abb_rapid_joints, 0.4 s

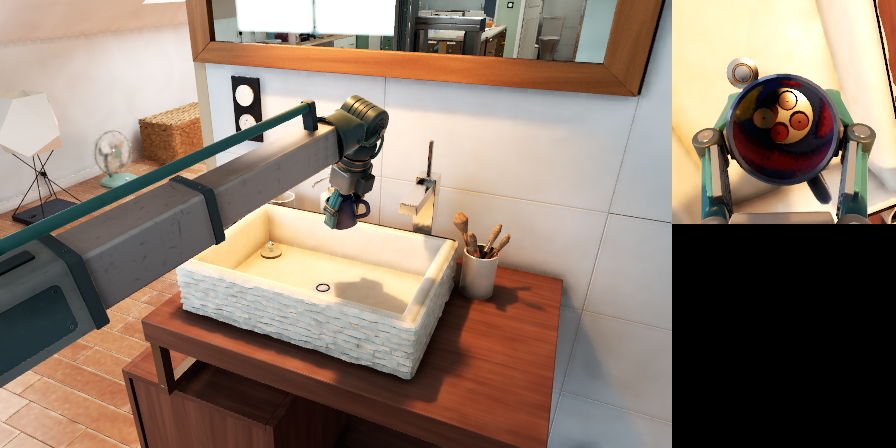R joints 16 98 153 230 18 -90 -87, 899 -166 185, 20 26 -94, 94 -32 11, 56. Torso joints 629. Base. Camera 46 -544 626, 82 37 -44, 42 -91 0
MoveAbsJ [15.7,97.8,153.0,229.6,17.8,-90.4,-86.6], vmax, fine, tool0;
g_MoveTo 55.8;
Set_torso [628.5];
Set_base [0.0,0.0,0.0];

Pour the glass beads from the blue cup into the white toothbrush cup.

MoveAbsJ [7.0,98.4,176.1,251.0,-2.3,-83.1,-77.3], vmax, fine, tool0;
g_MoveTo 43.1;
Set_base [-0.2,0.0,0.0];
